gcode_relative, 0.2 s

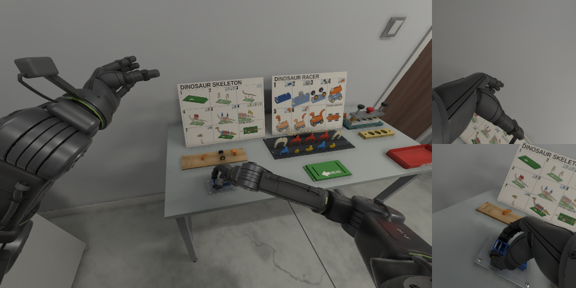R 506 -86 30, 6 39 -92, 100 -1 6, 41, tips 14 12 105, 20 66 106, 5 66 105, -9 36 47, -18 35 43. L 493 63 468, 52 -85 11, -85 -52 2, 81, tips 13 10 103, 18 -89 104, 3 -89 105, -11 -90 102, -24 -88 86. Base. Camera 135 -16 577, 72 -14 -68, -18 -98 0

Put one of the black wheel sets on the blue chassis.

T1 G91 G1 X-0.1 Y0.4 Z-3.0 A-0.2 B1.3 C0.0 S25.4
